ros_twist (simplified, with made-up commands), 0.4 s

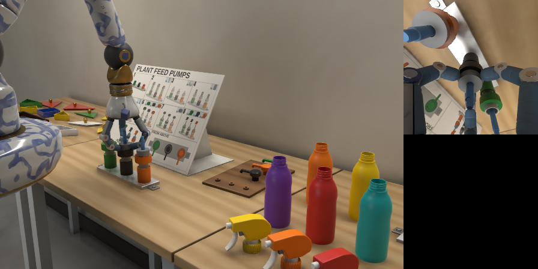R 410 8 81, 1 -1 -100, -51 86 -1, 34, tips 0 -26 131, 22 12 131, -21 12 131. Base. Camera -228 -953 435, 67 69 -27, 72 -70 -1

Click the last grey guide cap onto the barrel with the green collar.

twist: {linear: {x: 0.000, y: 0.000, z: 0.036}, angular: {x: 0.00, y: 0.00, z: 0.00}}
gripper: {position: 0.046}
thumb: {thumb_x: 0.000, thumb_y: 0.000, thumb_z: 0.000}
index: {index_x: 0.006, index_y: 0.003, index_z: 0.002}
middle: {middle_x: -0.006, middle_y: 0.003, middle_z: 0.002}
cmd_vel: {linear: {x: 0.000, y: 0.000}, angular: {z: 0.000}}
